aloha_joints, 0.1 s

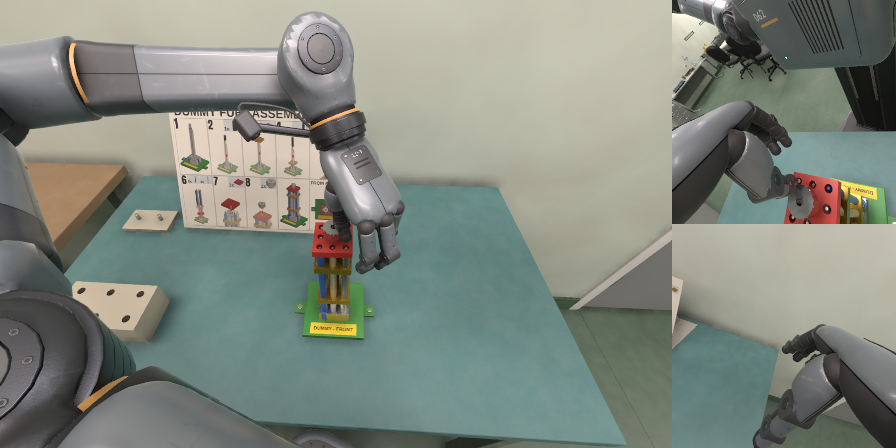R joints 7 126 22 112 132 -60 29, 504 -260 429, -5 26 -96, 99 17 0, 96, tips 17 -13 122, 29 106 123, 6 107 125, -18 107 121. L joints 88 85 -79 120 -40 73 104, 351 93 262, 0 0 -100, 53 85 0, 34, tips 12 -22 123, 26 -73 125, 6 -73 124, -13 -41 66. Torso joints 569. Base. Head 22 47. Camera 125 27 563, 63 26 -74, 38 -93 0
[1.534, 1.481, -1.382, 2.097, -0.699, 1.271, 1.809, 0.36, 0.012, -0.022, 0.123, 0.026, -0.073, 0.125, 0.006, -0.073, 0.124, -0.013, -0.041, 0.066, 0.125, 2.194, 0.383, 1.948, 2.298, -1.053, 0.501, 1.00, 0.017, -0.013, 0.122, 0.029, 0.106, 0.123, 0.006, 0.107, 0.125, -0.018, 0.107, 0.121, 0.569, 0.000, 0.000, 0.000, 0.387, 0.828]

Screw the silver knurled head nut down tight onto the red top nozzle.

[1.504, 1.573, -1.380, 2.121, -0.694, 1.274, 1.795, 0.35, 0.019, -0.023, 0.124, 0.026, -0.073, 0.125, 0.006, -0.073, 0.124, -0.013, -0.041, 0.067, 0.102, 2.210, 0.394, 1.941, 2.309, -1.041, 0.495, 1.00, 0.017, -0.013, 0.122, 0.029, 0.106, 0.124, 0.006, 0.107, 0.125, -0.018, 0.107, 0.121, 0.569, 0.000, 0.000, 0.001, 0.385, 0.828]
